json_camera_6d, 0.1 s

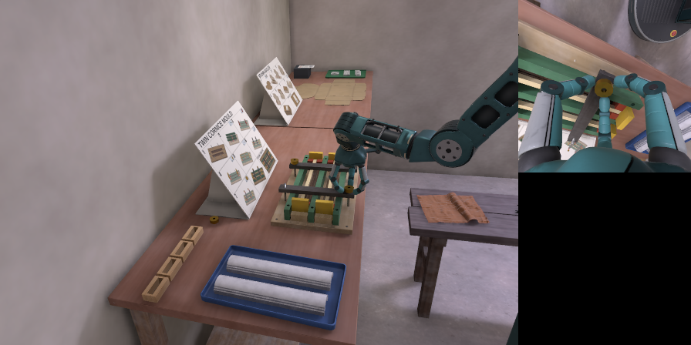R 284 48 1160, 8 88 47, -35 46 -81, 34, tips 0 -26 151, 22 13 151, -22 13 151. Base. Camera 701, -8 -88 -47
{"arm": {"position": [0.284, 0.048, 1.160], "rotation": [0.932, 0.102, -0.346, -0.353, 0.464, -0.813], "gripper": 0.034, "thumb": [0.000, -0.026, 0.151], "index": [0.022, 0.013, 0.151], "middle": [-0.022, 0.013, 0.151]}, "base": [0.000, 0.000, 0.000]}

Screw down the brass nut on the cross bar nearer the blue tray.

{"arm": {"position": [0.285, 0.048, 1.160], "rotation": [0.994, -0.104, 0.027, 0.073, 0.468, -0.881], "gripper": 0.040, "thumb": [0.000, -0.028, 0.152], "index": [0.024, 0.014, 0.152], "middle": [-0.024, 0.014, 0.152]}, "base": [0.000, 0.000, 0.000]}
